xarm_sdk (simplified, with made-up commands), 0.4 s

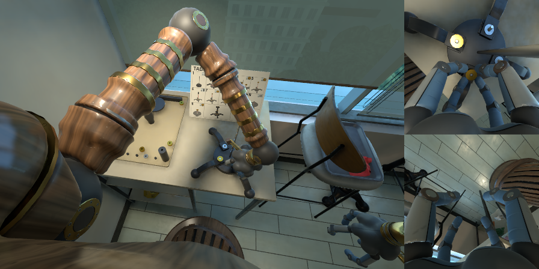R 303 -500 933, 0 0 -100, 0 100 0, 80, tips 0 -50 179, 50 0 179, 0 50 179, -50 0 179. L 471 -38 932, 22 21 -95, 90 33 28, 31, tips 0 24 178, 25 0 179, 1 -26 178, -24 1 178. Base. Camera 101 17 1701, 52 17 -84, 31 -95 0
right.set_servo_cartesian([303.4, -500.2, 932.9, 179.9, -0.1, 180.0])
right.set_gripper_position(346)
right.move_thumb(0.0, -49.7, 179.2)
right.move_index(49.5, 0.0, 179.1)
right.move_middle(0.0, 49.5, 179.1)
right.move_ring(-49.5, 0.0, 179.1)
left.set_servo_cartesian([470.5, -38.1, 931.8, 163.5, -6.5, 112.4])
left.set_gripper_position(133)
left.move_thumb(0.0, 24.4, 178.1)
left.move_index(25.4, 0.2, 178.7)
left.move_middle(0.7, -25.8, 177.7)
left.move_ring(-24.4, 0.6, 178.3)
base.move(0.0, 0.0, 0.0)

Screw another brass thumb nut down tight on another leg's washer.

right.set_servo_cartesian([303.8, -499.6, 933.4, 179.9, -0.1, 180.0])
right.move_thumb(0.0, -49.6, 179.2)
right.move_index(49.6, 0.0, 179.2)
right.move_middle(0.0, 49.6, 179.2)
right.move_ring(-49.6, 0.0, 179.2)
left.set_servo_cartesian([468.2, -38.3, 939.3, 163.6, 6.2, 153.6])
left.set_gripper_position(137)
left.move_thumb(0.0, 25.6, 179.2)
left.move_index(26.3, 0.2, 178.4)
left.move_middle(0.2, -25.2, 178.7)
left.move_ring(-25.4, 0.1, 178.8)
base.move(-0.1, 0.0, 0.0)
